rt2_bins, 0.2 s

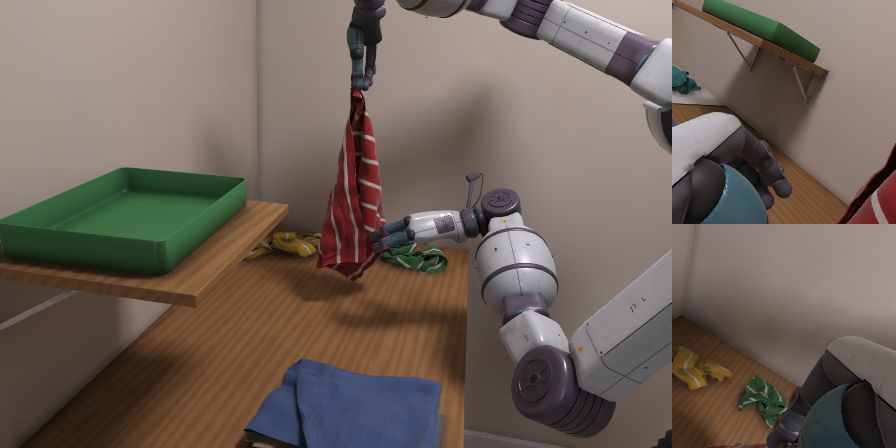R 717 -337 535, 1 17 -98, -1 -98 -17, 0, tips 19 47 153, 29 61 154, 6 59 153. L 614 -242 209, 76 -38 -52, -51 -85 -12, 51, tips 21 -22 153, 30 -94 155, 6 -94 154. Base. Camera 468 974 669, 20 -92 -33, -97 -23 4

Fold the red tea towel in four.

0 128 128 128 128 128 128 255 128 128 128 128 128 128 128 128 128 129 123 123 129 121 136 147 128 128 128 128 128 128 128 128 128 128 128 128
